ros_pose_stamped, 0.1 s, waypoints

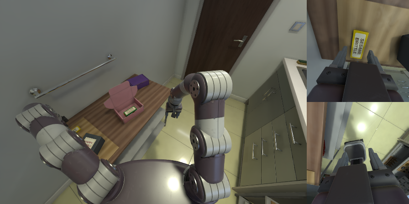R 441 -128 140, 1 0 -100, -1 -100 0, 64. L 370 613 65, 0 0 -100, -60 -80 0, 64. Base. Head 0 48. Camera 21 2 756, 67 0 -74, 0 -100 0
right_pose: {position: {x: 0.4405, y: -0.1279, z: 0.1404}, orientation: {x: -1.000, y: 0.003, z: -0.004, w: 0.001}}
right_gripper: {position: 0.0641}
left_pose: {position: {x: 0.3698, y: 0.6132, z: 0.0652}, orientation: {x: -0.949, y: 0.316, z: -0.001, w: 0.002}}
left_gripper: {position: 0.0640}
base: {forward: 0.0000, left: 0.0000, turn_left: 0.000}
head: {pan: 0.001, tilt: 0.839}

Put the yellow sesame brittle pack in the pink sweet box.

right_pose: {position: {x: 0.4404, y: -0.1282, z: 0.1404}, orientation: {x: -1.000, y: 0.003, z: -0.004, w: 0.002}}
left_pose: {position: {x: 0.3698, y: 0.6132, z: 0.0232}, orientation: {x: -0.949, y: 0.315, z: 0.000, w: 0.001}}
base: {forward: 0.0001, left: 0.0001, turn_left: 0.000}
head: {pan: 0.012, tilt: 0.838}
